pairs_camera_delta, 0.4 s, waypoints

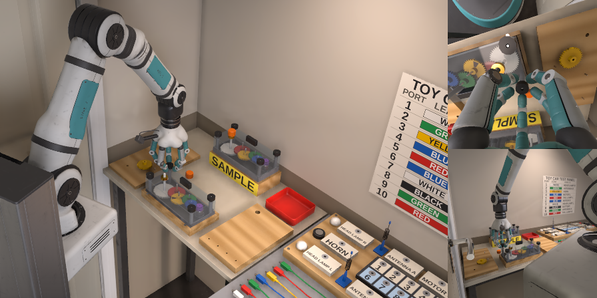R -169 47 1713, -7 82 57, 43 -49 76, 32, tips 0 -24 146, 23 -7 146, 14 20 147, -14 19 147, -23 -7 146. Base. Camera 1928, 7 -82 -58

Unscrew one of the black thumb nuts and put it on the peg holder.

position x=-1 y=+0 z=+0 rotation rx=-3.2 ry=+40.0 rz=+27.9 grip=-1 thumb thumb_x=+0 thumb_y=+1 thumb_z=+0 index index_x=+0 index_y=+0 index_z=-1 middle middle_x=+0 middle_y=+0 middle_z=+0 ring ring_x=+0 ring_y=-1 ring_z=-1 little little_x=+0 little_y=+0 little_z=+0
